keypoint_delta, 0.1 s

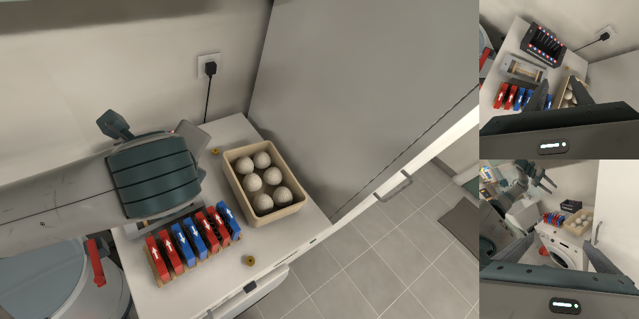R 570 359 143, -88 43 20, 36 34 87, 128. L -55 404 290, -2 77 63, 45 -56 70, 56. Base. Camera 701, 11 79 60, 99 -14 0

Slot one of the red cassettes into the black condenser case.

R500500500500501500500500500 L490516496477520486502511467 B500500500
